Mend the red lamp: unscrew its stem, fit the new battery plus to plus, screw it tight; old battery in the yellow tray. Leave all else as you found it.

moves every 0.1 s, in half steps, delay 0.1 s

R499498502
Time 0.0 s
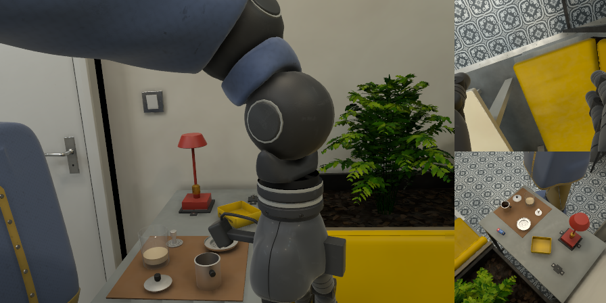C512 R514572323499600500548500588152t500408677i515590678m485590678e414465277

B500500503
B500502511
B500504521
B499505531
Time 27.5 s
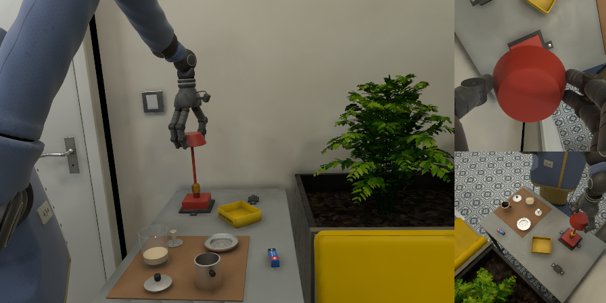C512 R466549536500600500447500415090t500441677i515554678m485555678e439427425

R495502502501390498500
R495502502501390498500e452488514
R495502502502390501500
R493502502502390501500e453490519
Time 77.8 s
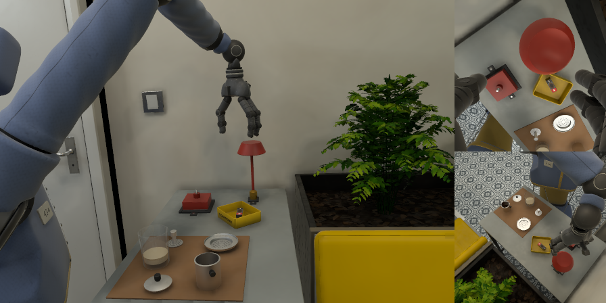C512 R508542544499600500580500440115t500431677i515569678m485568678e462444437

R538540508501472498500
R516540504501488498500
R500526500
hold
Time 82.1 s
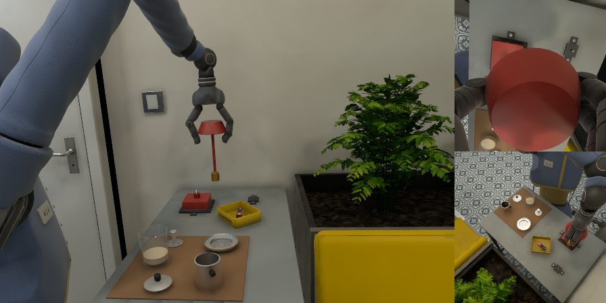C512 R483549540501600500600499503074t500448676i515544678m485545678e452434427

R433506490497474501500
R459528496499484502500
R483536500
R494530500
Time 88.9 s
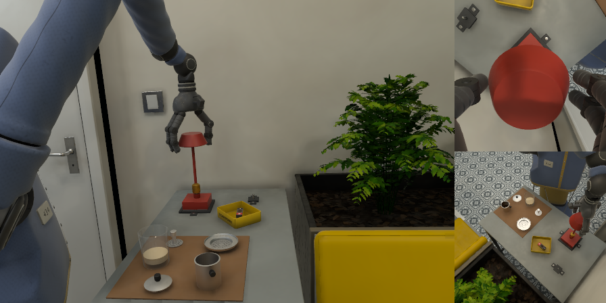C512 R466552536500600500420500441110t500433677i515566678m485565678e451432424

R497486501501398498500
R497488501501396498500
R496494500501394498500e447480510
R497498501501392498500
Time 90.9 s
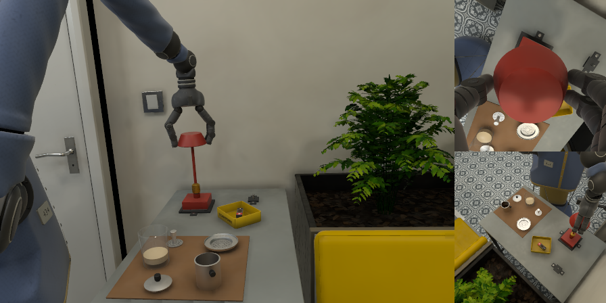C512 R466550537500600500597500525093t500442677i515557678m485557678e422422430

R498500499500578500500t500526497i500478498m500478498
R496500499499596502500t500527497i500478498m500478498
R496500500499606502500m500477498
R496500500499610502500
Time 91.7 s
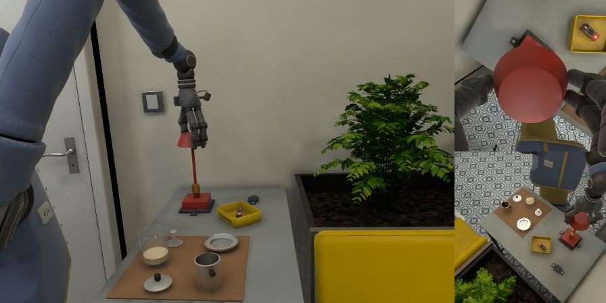C512 R466550537501600500538500408091t500442677i515556678m485556678e443428424

R497498501501604503500
R497500501502604501500e547526500
R496500500500604500500
R495498502500602500500
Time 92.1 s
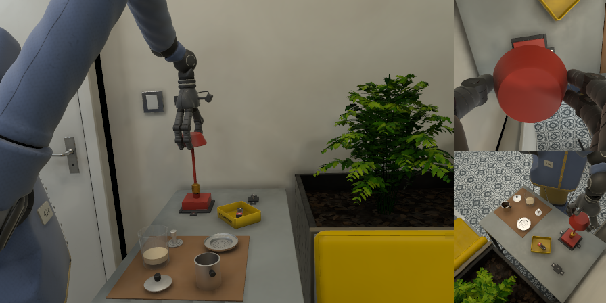C512 R466550536500600500461500408091t500442677i515556678m485556678e454434423

R497500501502602501500
R500500500502602501500e544530503
R497498501500600500500
R495498502500600500500
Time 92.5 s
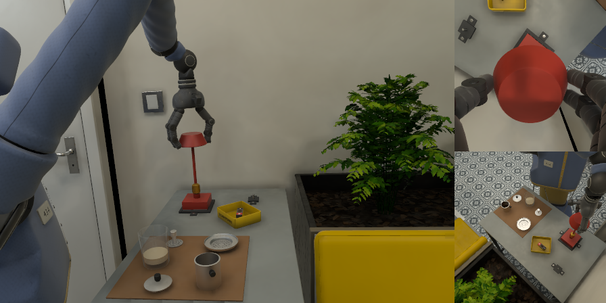C512 R466550536500600500407500462091t500442677i515556678m485556678e464440423

R497498503500598500500e537532505
R497498501500598500500
R497498501500600500500e532528505
R497498501502600501500
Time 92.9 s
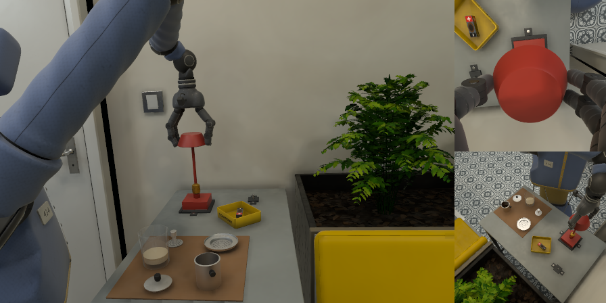C512 R466550537500600500407500536091t500442677i515556678m485556678e471446425

R497498501500598500500e528528506
R497500501500598500500
R496500500500600500500e525528507
R498498499500600500500t500522498i500483499m500483499e521522506
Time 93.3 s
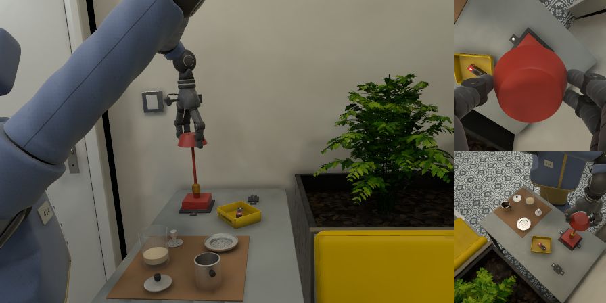C512 R466550537500600500457500590091t500442677i515556678m485556678e477452426

R497498501502592501500t500508500i500493500m500493500e508508503
R497500501502582501500t500499500i500501500m500501500
R497498501500552500500t500498500i500502500m500502500
R499500502500516500500t500497500i500503500m500503500
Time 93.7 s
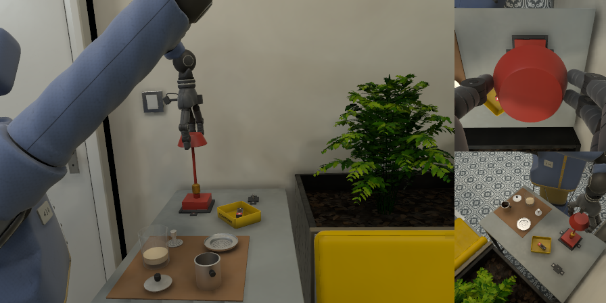C512 R466550536500600500521500598094t500441677i515558678m485558678e480455426

R497500501500472500500t500496500i500504500m500504500
R496498500500432500500t500492500i500508500m500507500
R496498500500412500500t500494500e481478495
R496498500498404499500t500497500i500504500
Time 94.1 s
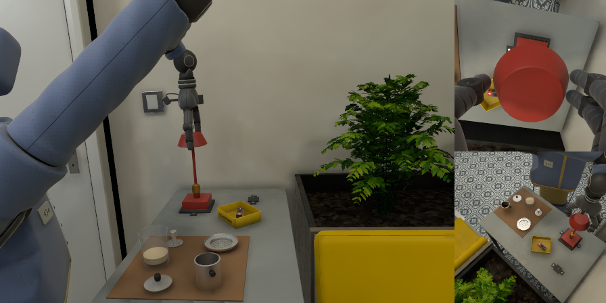C512 R466550536500600500500500600103t500436677i515562678m485562678e480455426

R497498501499402497500
R497498503500400500500e474476495
R497498501500400500500
R498498499501400498500
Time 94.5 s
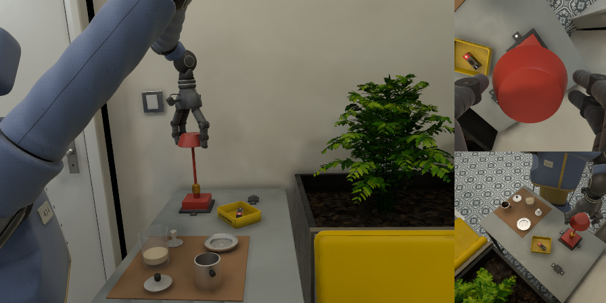C512 R466550537500600500426500567109t500433677i515566678m485565678e474449425

R497498501501402498500e470474495
R497498501500402500500
R497496501498400499500
R497498501499400497500e463472501
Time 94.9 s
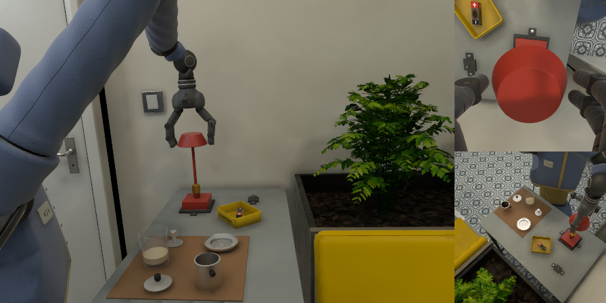C512 R466550536500600500400500497109t500433677i515566678m485565678e467443424

R495498502501398498500
R496498500500396500500e462474499
R498500499500396500500
R497498501501398498500
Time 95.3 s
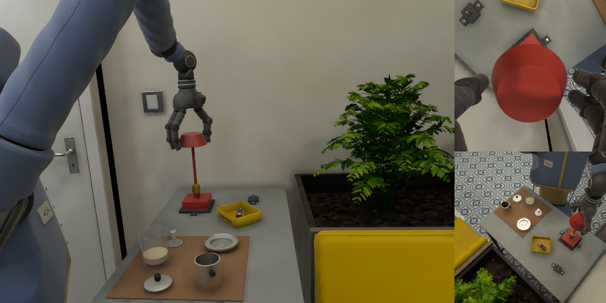C512 R466550537500600500425500434109t500433677i515566678m485565678e458436424

R497498501501396498500e456474503
R497498501500396500500
R495496502500396500500
R497498501501396498500e450480507
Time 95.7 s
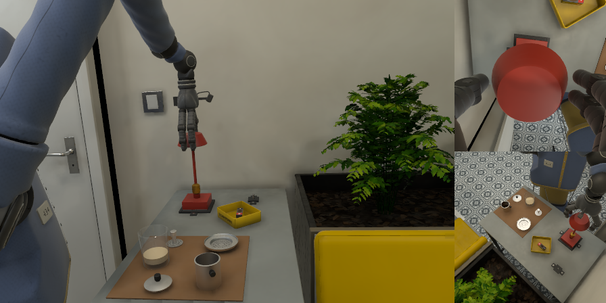C512 R466550536500600500504500400109t500433677i515566678m485565678e448430424

R497498501501392498500
R496498500500392500500
R497498501500392500500
R497498501501392498500e447484517
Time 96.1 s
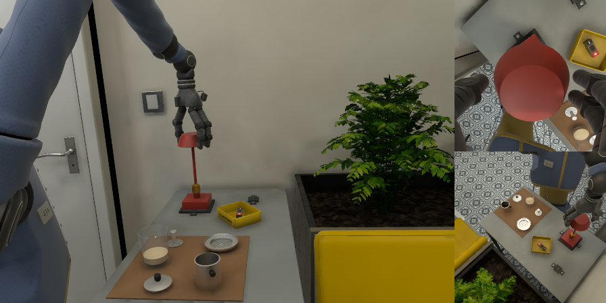C512 R466550536500600500576500435109t500433677i515566678m485565678e437426426

R497498501501392498500
R496498500500400500500e479496509
R497498501500412500500t500503500e504502501
R500498500500440500500t500512500i500491500m500492500e508502501
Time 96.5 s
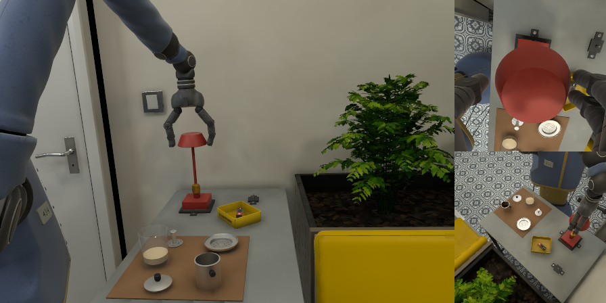C512 R465550537500600500600500499109t500433677i515566678m485565678e427423429

R498498499500474500500t500512500i500488500m500489500e511504500
R496498500500494500500i500488500m500489500
Rt500501500i500499500m500498500
Rt500511500i500492500m500491500
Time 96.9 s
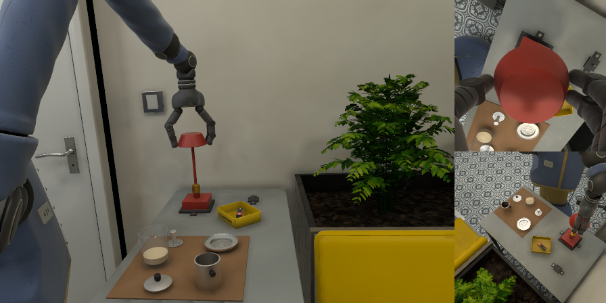C512 R466550536500600500596500527096t500441677i515559678m485560678e428423428

R497498501t500522499i500484500m500484500
Rt500523498i500483500m500482500
R497498501500522500500t500525497i500478499m500478499e532508495
R497498501500556500500t500526496m500478498
R498500499500586500500m500477498
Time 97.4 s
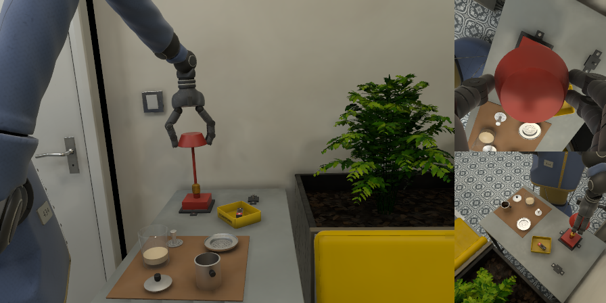C512 R466550537500600500597500525093t500443677i515558678m485559678e431424427

R498498499500602500500
R498498499500606500500t500526497
R497500501500604500500
R497500501499604502500
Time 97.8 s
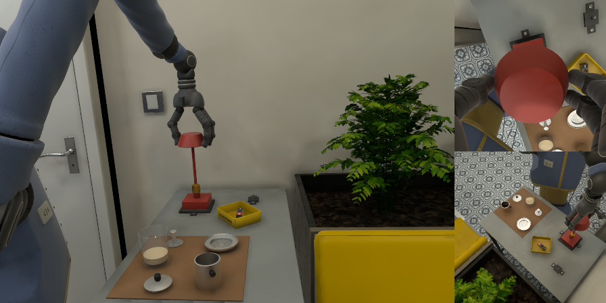C512 R466550537500600500587500450092t500443677i515558678m485558678e442428425

R497498501499604502500
R497500501500604500500
R496500500500604500500
R496498500499604502500e544528501
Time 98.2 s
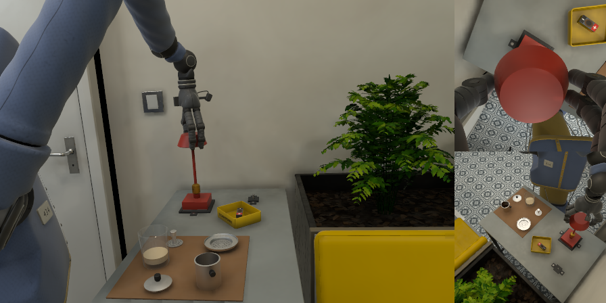C512 R466550537500600500535500406092t500443677i515558678m485558678e453433424

R496500500499604502500
R496500500500602500500
R497500501500600500500e539530504
R497500501502600501500
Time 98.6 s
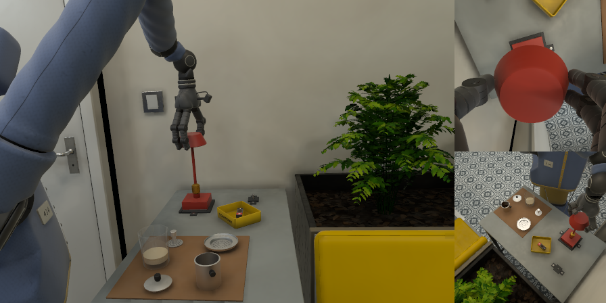C512 R466550536500600500457500409092t500443677i515558678m485558678e463439424

R497500501500600500500
R497500501500600500500e533530508
R495500502500598500500
R496498500500598500500
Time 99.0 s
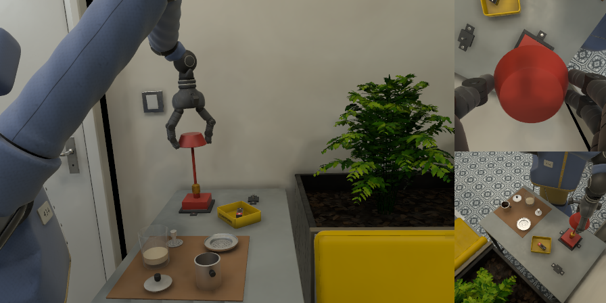C512 R466550537500600500404500474092t500443677i515558678m485558678e470446424

R497498501502598501500e530528505
R497498501502598501500
R496498500500600500500
R497498503500600500500e524526511
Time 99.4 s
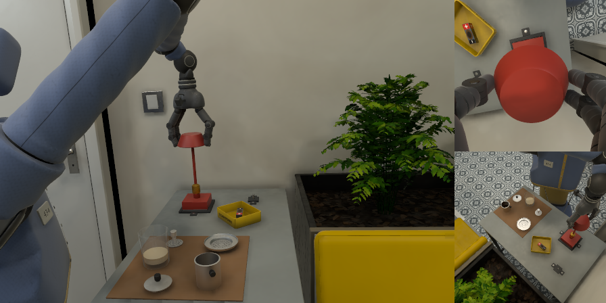C512 R466550536500600500411500546092t500443677i515558678m485558678e477452425

R497498503500596500500
R496498500500592500500
R497498501500590500500t500524498i500481499m500481499e509510503
R497498501502586501500t500511500i500492500m500492500e488488498
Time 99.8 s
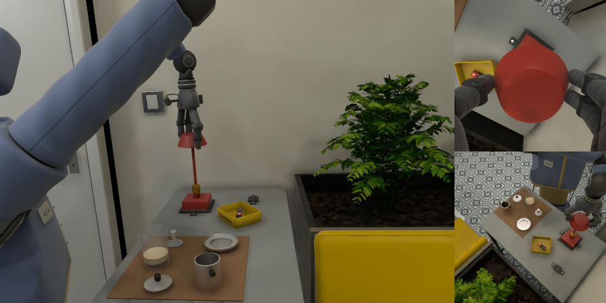C512 R466550536500600500458500591092t500443677i515558678m485558678e482457427

R497498501502584501500t500499500i500501500m500501500
R497498501500560500500t500498500i500502500m500502500
Rt500497500i500503500m500503500
R497500501500478500500t500497500i500504500m500504500
